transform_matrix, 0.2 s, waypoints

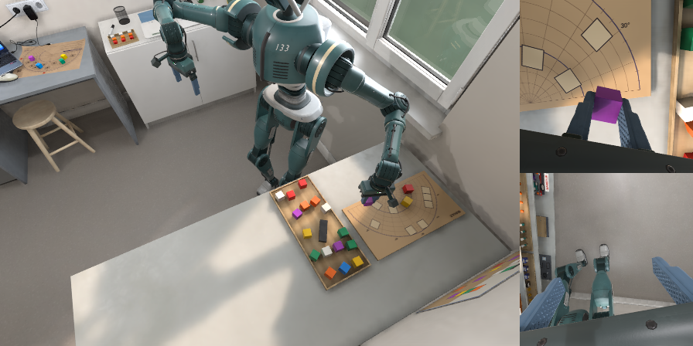R 348 -229 356, 0 0 -100, 0 -100 0, 110. L 132 542 89, 0 0 -100, 75 -66 0, 29. Base. Camera 763 606 1050, -37 -40 -83, -70 72 -3
right matrix: 1.000 -0.001 0.001 0.348 -0.001 -1.000 0.002 -0.229 0.001 -0.002 -1.000 0.356; gripper: 0.110
left matrix: 0.660 0.751 0.003 0.132 0.752 -0.660 -0.003 0.542 0.000 0.004 -1.000 0.089; gripper: 0.029
base: 0.000 0.000 0.000

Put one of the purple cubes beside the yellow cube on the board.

right matrix: 1.000 0.000 0.000 0.348 0.000 -1.000 0.002 -0.229 0.000 -0.002 -1.000 0.355
left matrix: 0.667 0.745 0.003 0.098 0.745 -0.667 -0.002 0.581 0.000 0.003 -1.000 0.077; gripper: 0.021
